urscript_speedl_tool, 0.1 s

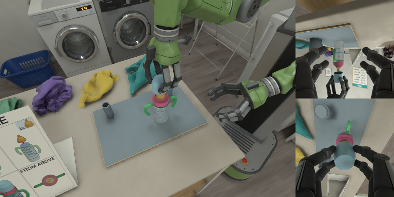R 14 351 352, -10 99 -6, 58 1 -82, 34, tips 19 -25 146, 18 25 146, -18 25 146, -18 -26 146. L 216 467 335, -87 48 -6, 7 0 -100, 76, tips 19 46 147, 18 -46 147, -18 -46 147, -18 46 147. Base. Camera 563, -6 77 64, 100 7 0

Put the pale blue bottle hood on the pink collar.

speedl(in_tool([0.009, -0.001, 0.086, 0.00, 0.00, 0.00]), a=5) # right
rq_move(215) # right
set_thumb([0.000, 0.000, 0.000]) # right
set_index([0.000, 0.000, 0.000]) # right
set_middle([0.000, 0.000, 0.000]) # right
set_ring([0.000, -0.010, 0.005]) # right
speedl(in_tool([0.000, 0.000, 0.000, 0.00, 0.00, 0.00]), a=5) # left
rq_move(101) # left
set_thumb([0.000, 0.000, 0.000]) # left
set_index([0.000, 0.000, 0.000]) # left
set_middle([0.000, 0.000, 0.000]) # left
set_ring([0.000, 0.000, 0.000]) # left
set_base([0.000, 0.000, 0.00])
